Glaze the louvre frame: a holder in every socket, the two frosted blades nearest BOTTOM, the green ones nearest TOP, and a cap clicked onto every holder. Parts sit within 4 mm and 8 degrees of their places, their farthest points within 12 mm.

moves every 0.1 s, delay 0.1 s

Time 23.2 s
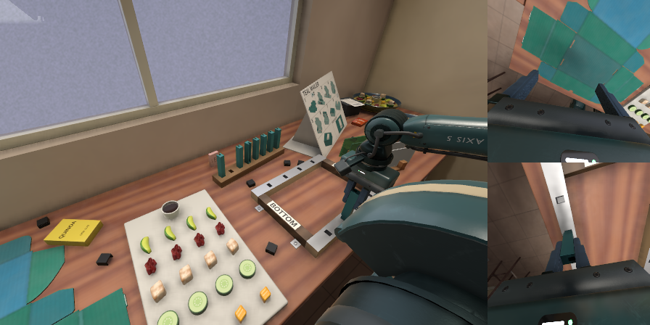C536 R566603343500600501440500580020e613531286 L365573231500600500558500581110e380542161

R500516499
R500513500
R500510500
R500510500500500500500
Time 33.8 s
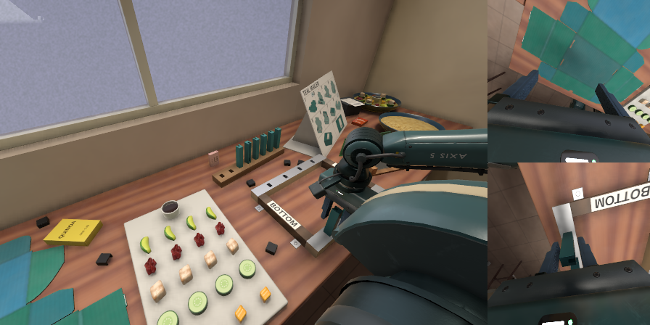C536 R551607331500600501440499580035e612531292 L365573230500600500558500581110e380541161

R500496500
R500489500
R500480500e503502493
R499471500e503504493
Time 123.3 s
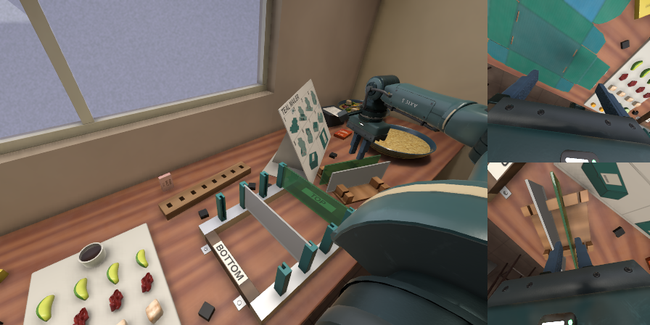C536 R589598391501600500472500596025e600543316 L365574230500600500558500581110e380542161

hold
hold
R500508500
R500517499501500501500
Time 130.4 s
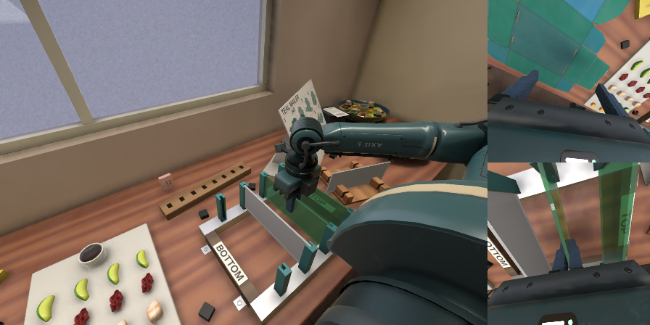C536 R527607342499600501580500559005e599544318 L365574231500600500558500581110e380542161

R501504499
R501502499
hold
hold
R501502499500500500520
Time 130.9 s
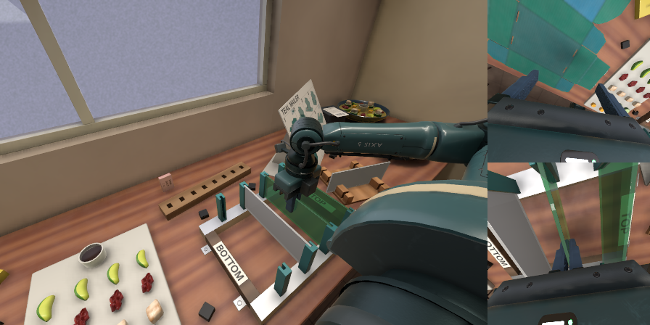C536 R527607342499600501580500560005e599544318 L365574230500600500558500581110e380542161

hold
hold
hold
hold
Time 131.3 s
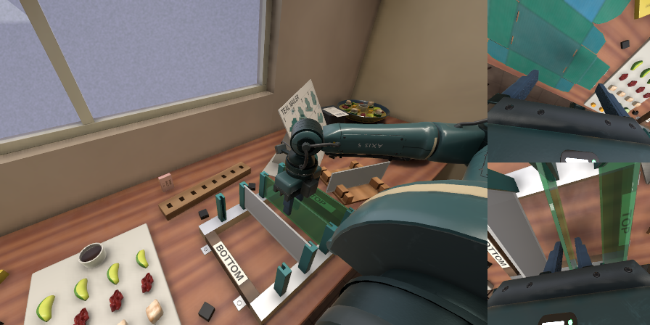C536 R527608342499600501580500560025e599544318 L365574231500600500558500581110e380542161

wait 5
R500494500
R500486500
R500475500
R500466500
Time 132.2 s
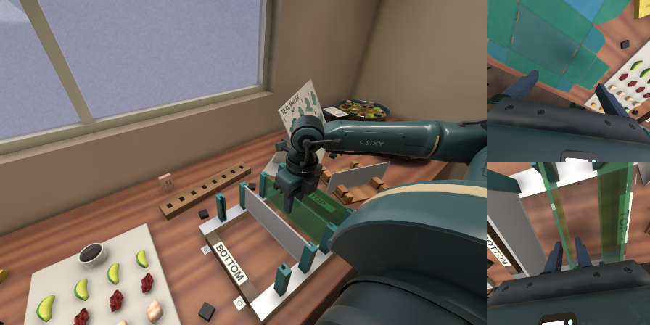C536 R527605342499600501580500559025e599544317 L365574231500600500558500581110e380542161

R505466503499497500500
R514475508499492500500
R523486514500487500500
R530494518500484500500
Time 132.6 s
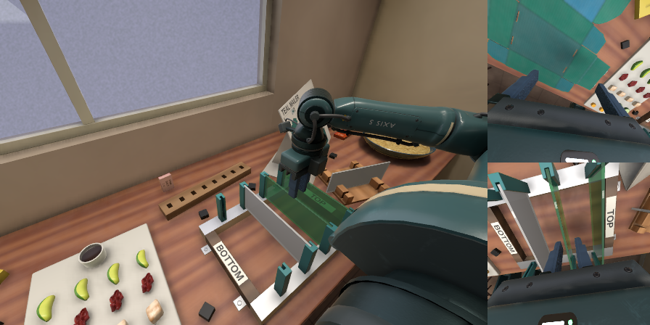C536 R530592344499600501577500564025e601542315 L365574231500600500558500581110e380542161

R534499521500482500500
R535502522500481500500
R535503521500481500500e508493485
R535502520500480500500
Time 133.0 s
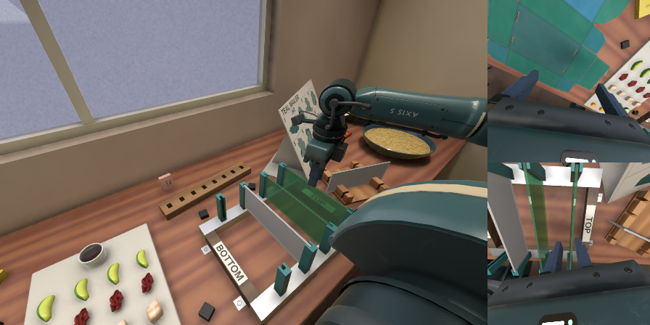C536 R546591353500600500556500583025e606535306 L365574231500600500558500581110e380542161

R534502521500480500500
R534503521500481500500
R534503521501481500500
R535502521501481500500
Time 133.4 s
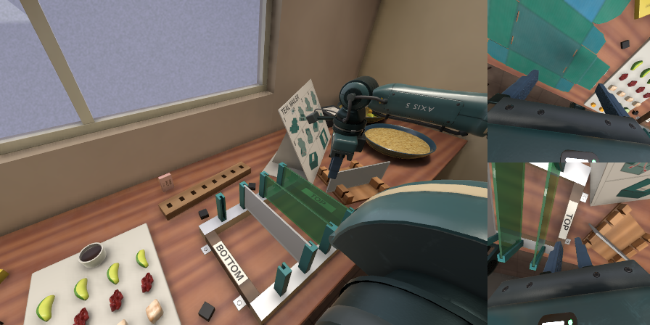C536 R559592361500600500534500594025e608533303 L365574231500600500558500581110e380542161

R535502521500481499500
R534503521500481499500
R534503521501481500500
R534503521501480500500
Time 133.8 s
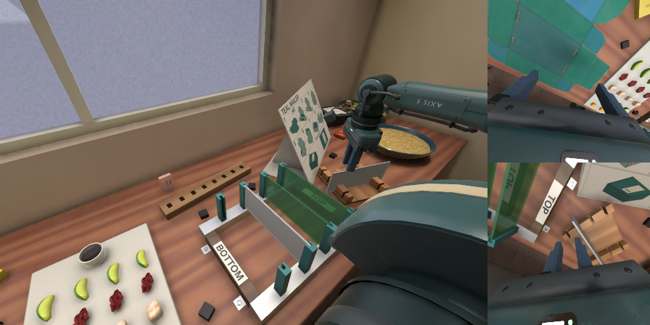C536 R574593370501600500507500600025e608533303 L365574231500600500558500581110e380542161

R533504520500481500500
R531506519500482499500
R524508515500486499500
R514510509501492499500
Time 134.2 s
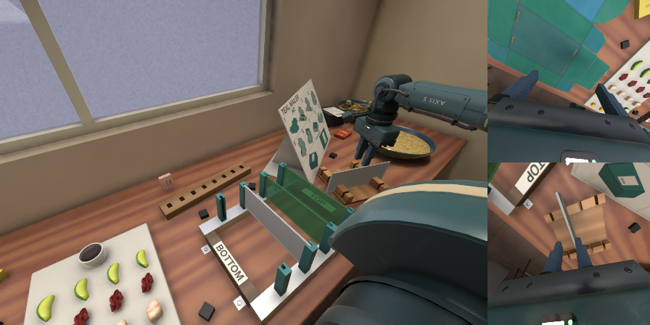C536 R588595379500600500479500598025e606534306 L365574231500600500558500581110e380542161

R506510504
R502507501500499500500
R500503500
hold
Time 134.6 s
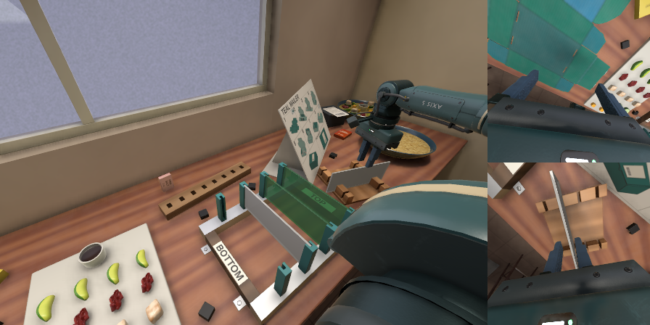C536 R592599381501600500472500596025e606536307 L365574231500600500558500581110e380542161

hold
hold
R500508500
R500517500
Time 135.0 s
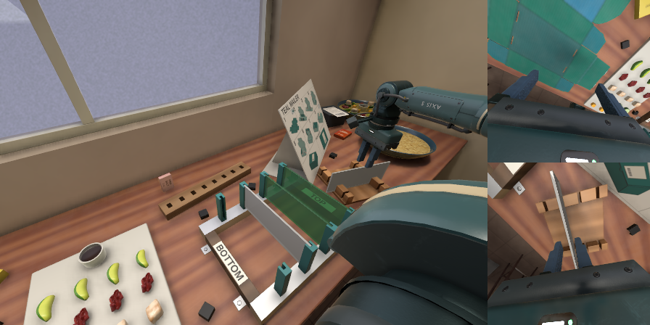C536 R591599381501600500472500596025e606536307 L365574231500600500558500581110e380542161

R500526500
R500530500
R500527500
R500519500
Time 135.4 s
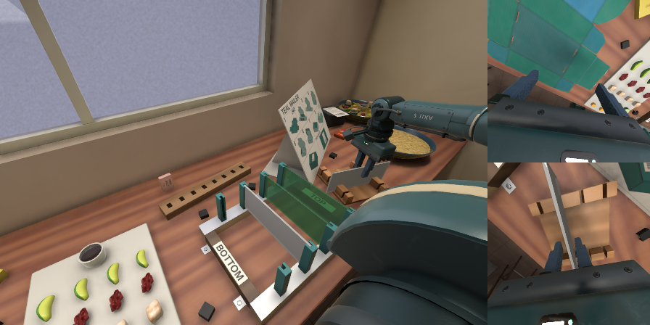C536 R591611381501600500472501596025e605537309 L365574231500600500558500581110e380542161

R500510500
hold
hold
R500499500500500500476
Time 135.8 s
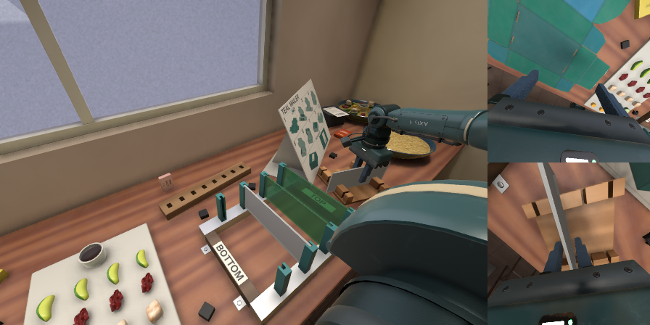C536 R591614381501600500472500596025e604538310 L365574231500600500558500581110e380542161

hold
hold
hold
hold
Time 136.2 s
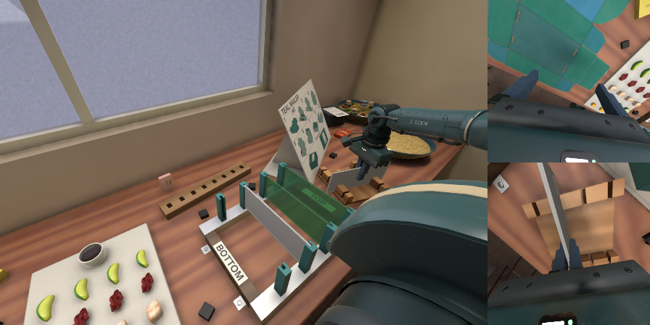C536 R591614381501600500472500596005e604537310 L365574231500600500558500581110e380542161

hold
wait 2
R500491500
R500482500
R500472500
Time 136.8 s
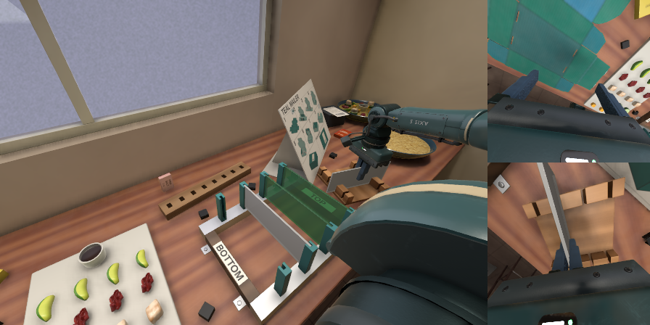C536 R591613381501600500472501596005e605537309 L365574230500600500558500581110e380542161

R499466499e504499493
R496458498500501500500
R491452495500503500500
R482453488500507500500
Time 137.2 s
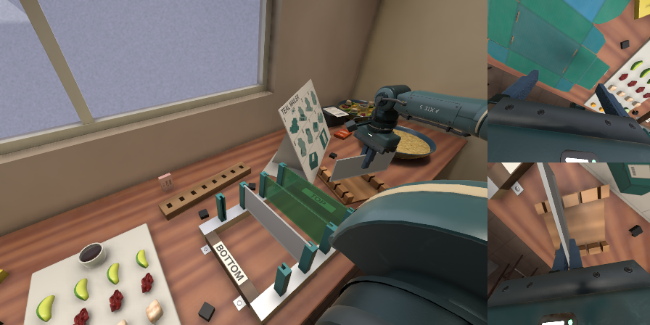C536 R591599381501600500472500596005e606536307 L365574231500600500558500581110e380542161

R473458482500510501500
R465467477500513501500
R460474474499515500500
R456480472499516500500
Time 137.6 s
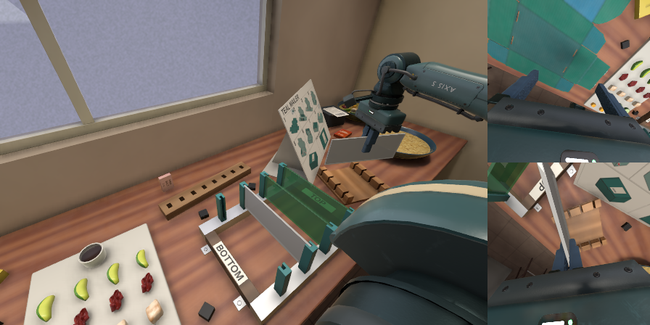C536 R580581374500600501486499599005e608534303 L365574231500600500558500581110e380542161

R454484471499517501500
R454489470499517501500e499505504
R453492470500517500500e497509509
R453494470500517500500
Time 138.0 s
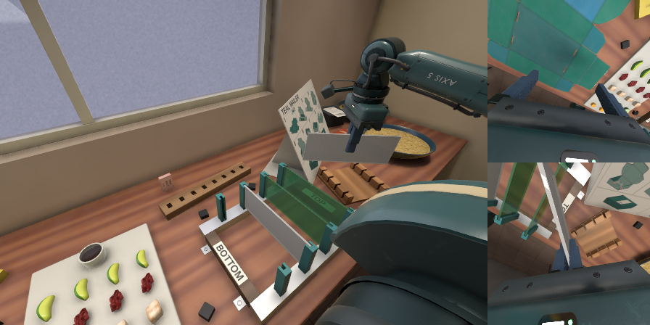C536 R562574362500600500511500599005e608534303 L365574231500600500558500581110e380542161

R453496470499517501500
R452497470499517501500
R452498469499517500500
R452498469499517500500
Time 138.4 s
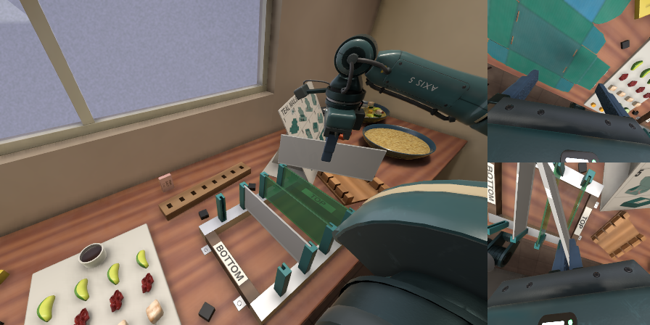C536 R542572349500600501535499594005e604538310 L365574231500600500558500581110e380542161

R453497470500517500500
R453497470500518500500
R453497470500518500500e456513538
R453498470500518501500e454501533
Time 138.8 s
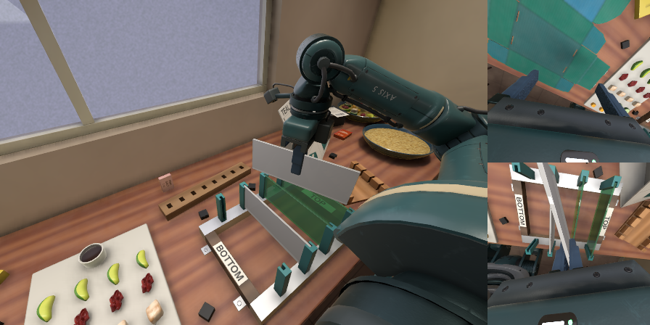C536 R520571334500600501561500580005e585548330 L365574230500600500558500581110e380542161

R454499471500517501500e455491528
R460504474499516500500e461488521 Le500501499
R466509478499514500500e469486514 Le500499499
R479513486500509501500e484492507
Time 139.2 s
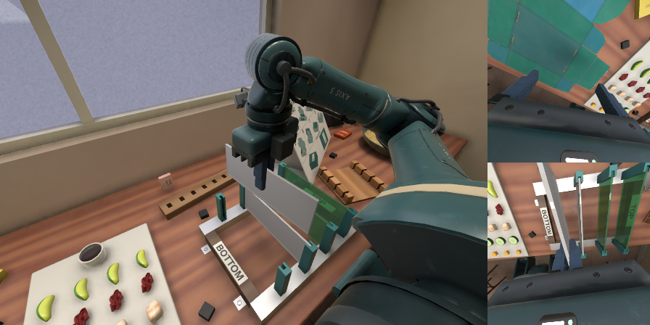C536 R503571324500600501576500565005e572545339 L365574231500600500558500581110e380542161

R491513494e497496501
R498510499e502500499
R500505501
R500502500
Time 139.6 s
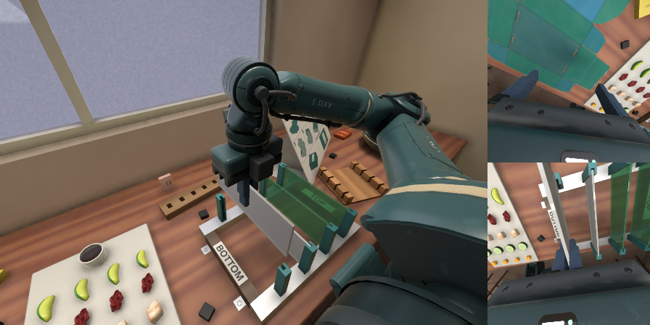C536 R497576320499600501581501559005e567543341 L365574231500600500558500581110e380542161

R500500500
hold
hold
R500508500
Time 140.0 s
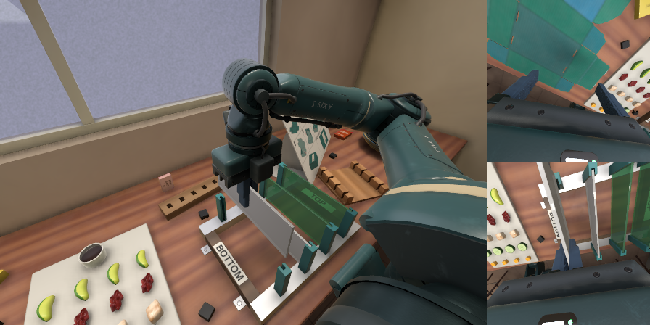C536 R497577320499600501581501559005e568543340 L365574230500600500558500581110e380542161

R500516500
R500520500
R500519500
R500518500
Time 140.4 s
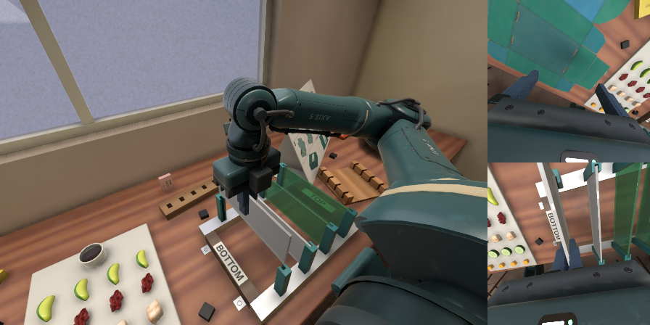C536 R497583320499600501581501559005e569546340 L365574230500600500558500581110e380542161

R500517500
R500522499
R500528499
R501532499
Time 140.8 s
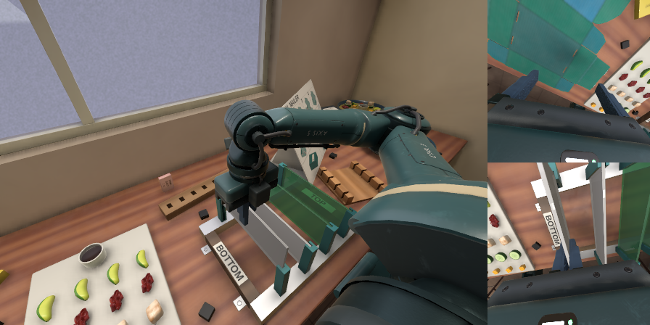C536 R497592320498600501581501559005e570549339 L365574231500600500558500581110e380542161

R501532499499500499500
R501527498
R501521498
R501516500
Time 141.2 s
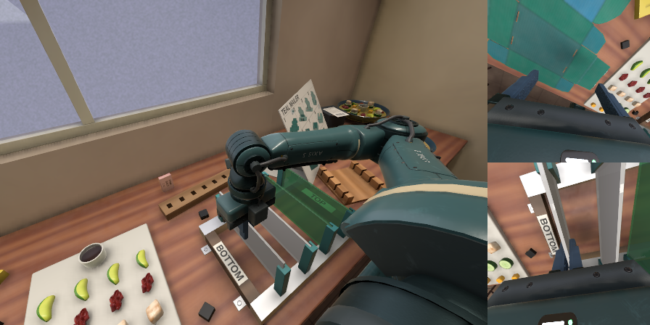C536 R497604320499600501581500559005e571554338 L365574231500600500558500581110e380542161

R501514499
R500510500
hold
R500504500
R501502500
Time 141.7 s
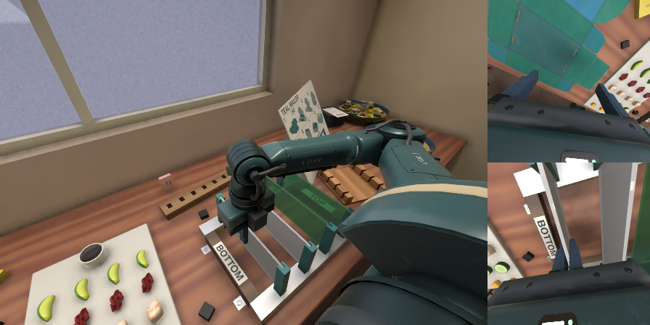C536 R497607320499600501581500559005e571555338 L365574231500600500558500581110e380542161

hold
hold
R500502500500500500520
hold
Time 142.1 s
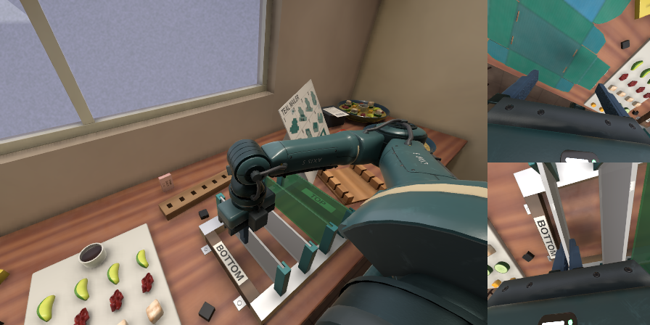C536 R497607320499600501581501559005e572555338 L365574230500600500558500581110e380542161

hold
hold
hold
hold
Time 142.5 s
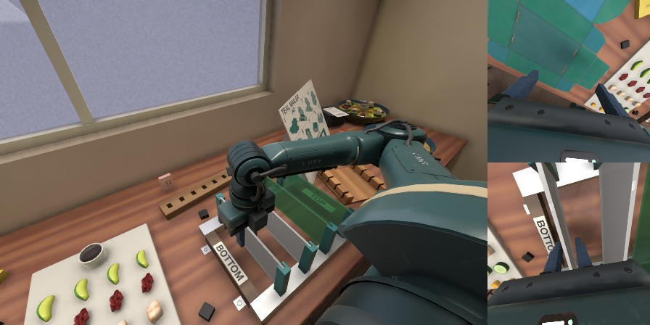C536 R497608320499600501581501559025e571556338 L365574231500600500558500581110e380542161

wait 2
R500498500
R500491500
R500482499
R500472500
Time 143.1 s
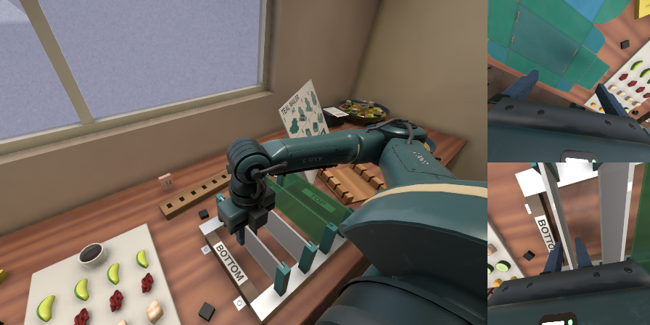C536 R497604320499600501581501559025e571554338 L365574231500600500558500581110e380542161

R501465501
R508468507
R516476515
R525481524499500500500
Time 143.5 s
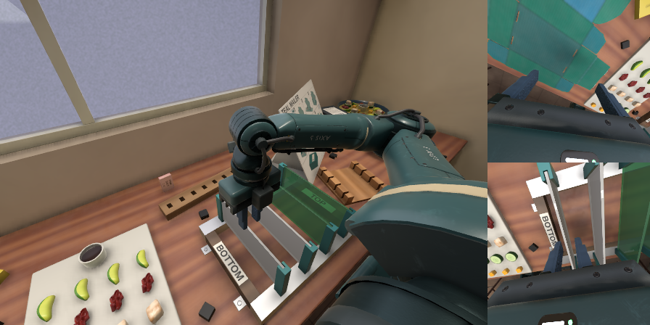C536 R500592322499600501581500559025e572550338 L365574231500600500558500581110e380542161

R532481530
R536482533
R536483533
R536483534
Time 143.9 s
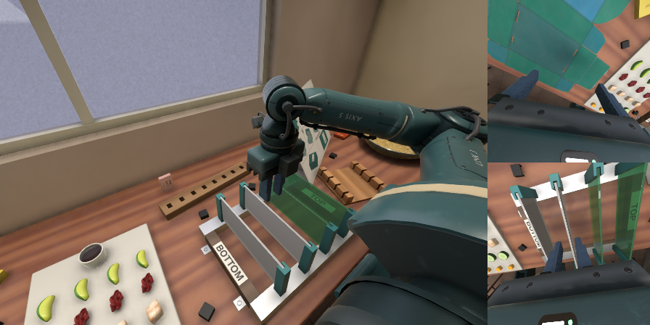C536 R513584335499600500580501559025e586546330 L365574231500600500558500581110e380542161

R536482534
R534483532
R531485530500500499500
R524488523
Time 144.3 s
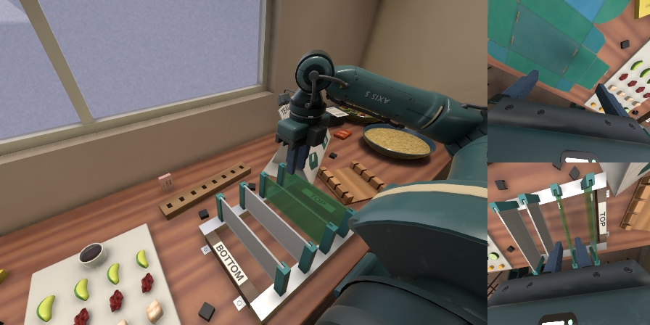C536 R528577349499600500581500559025e595543322 L365574231500600500558500581110e380542161

R517492516
R509496508500500500500
hold
hold
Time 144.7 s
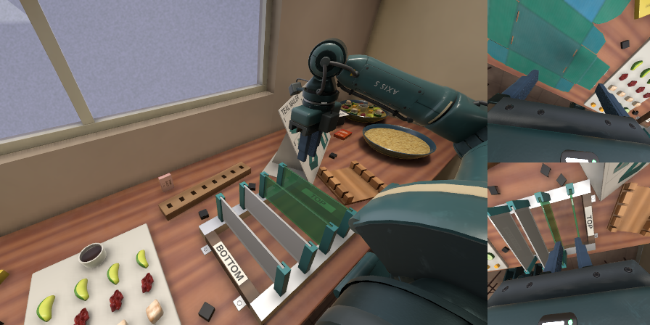C536 R535574355500600500581500559025e597543320 L365574230500600500558500581110e380542161

hold
B499498500
B495493500
B491486500
B486479500
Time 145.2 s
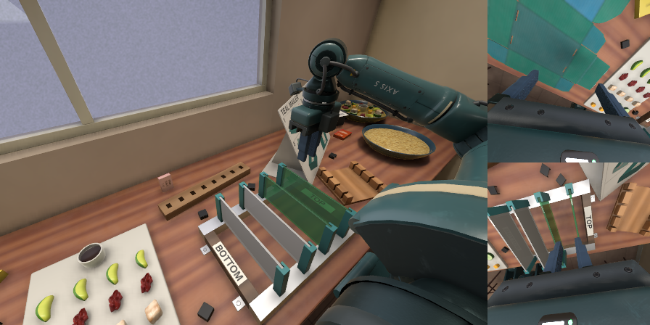C536 R535574355500600500581500559025e599543320 L365574231500600500558500581110e382542161

B482474500
B479469501
B478467501
B478466501
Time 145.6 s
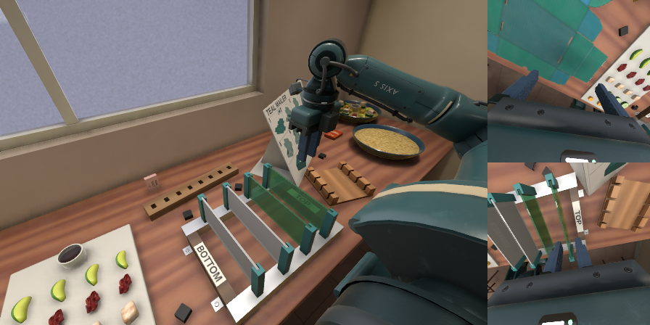C536 R534574355500600500581500559025e597543320 L365574231500600500558500581110e380542161

B479468500
B480470500
B483475501
B487481501
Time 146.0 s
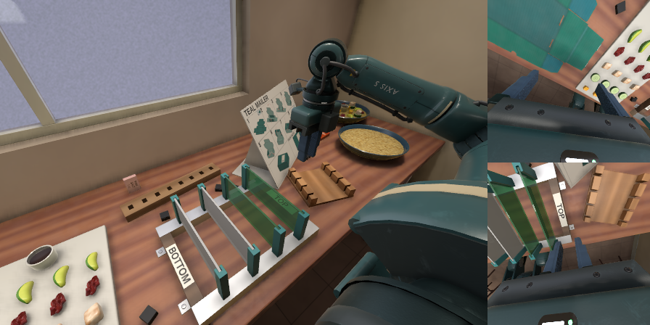C536 R534574355500600500581500559025e597543320 L365574230500600500558500581110e380542161

B492488500
B496494500
hold
hold
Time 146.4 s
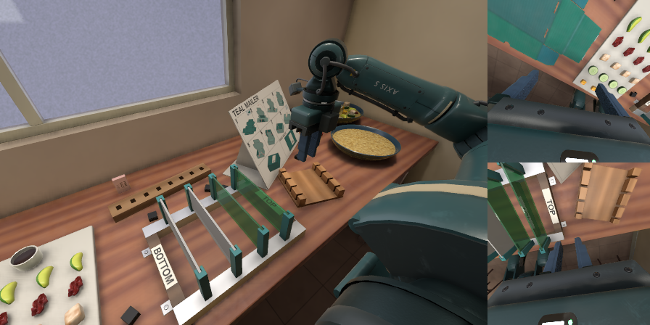C536 R534574355500600500581500559025e597543320 L365574230500600500558500581110e380542161

hold
hold
hold
L497504506500498500460
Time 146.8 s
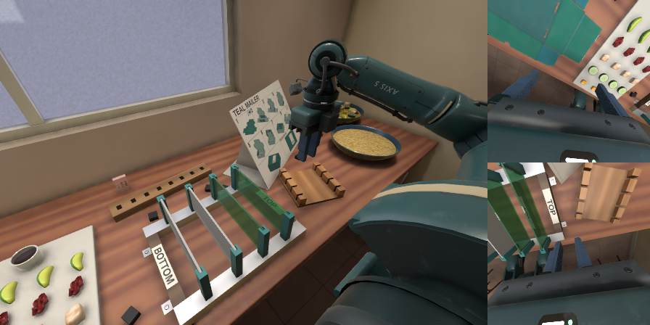C536 R534574355500600500581500559025e597543320 L365574230500600500558500581110e380542161

L492509514500495500460
L487516524500492500460
L482522532500490500460
L480525537500488500460
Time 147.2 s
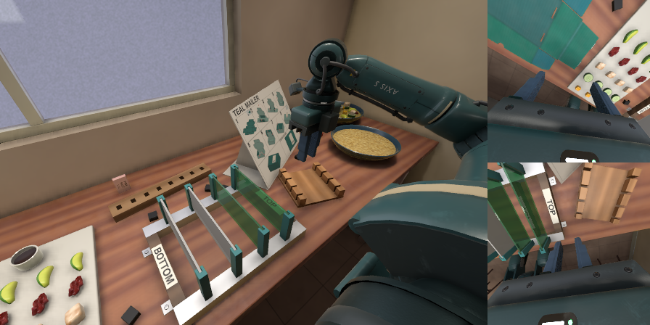C536 R534574355500600500581500559025e597543320 L361579238500600500551500586084e378541165

L478527540500487500460
L478527541501487501464
L478527541501486501500
L478527541500486501500e492501541
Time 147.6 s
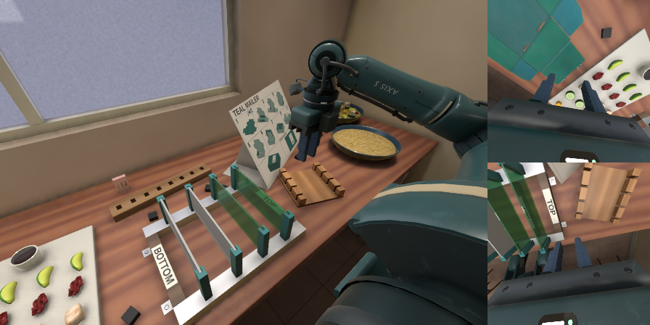C536 R534574355500600500581500559025e597543320 L352590254500600500534500594048e372540181

L477527541500487501500e494502544
L477527541501487501500e496505547
L478527540501487500500
L481525534501488500500
